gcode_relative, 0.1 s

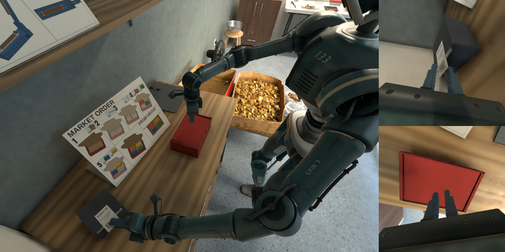R 508 26 134, 0 0 -100, 30 -95 0, 14. L 660 512 82, 95 6 -30, -30 -4 -95, 22. Base. Camera 380 625 752, 15 -66 -74, -98 -22 -1

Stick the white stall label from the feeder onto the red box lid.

T1 G91 G1 X6.4 Y1.2 Z2.8 A0.0 B-0.2 C-6.6 S13.7
